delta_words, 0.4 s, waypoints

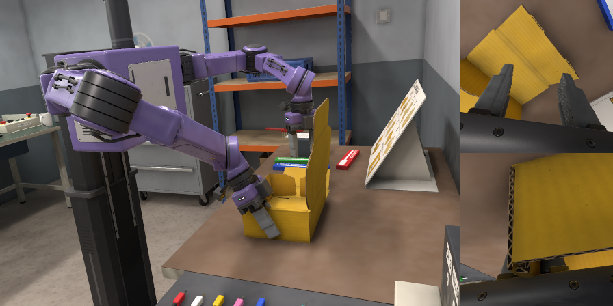R 63 418 800, 45 87 -19, 38 0 92, 14. L 195 330 1117, 1 100 0, 95 0 30, 55. Base. Camera 443, -3 27 96, 100 9 0

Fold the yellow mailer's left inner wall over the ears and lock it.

R right 3 down 7 near 2 tipright 1 close 4 L right 21 down 7 away 46 ccw 19 B500500500
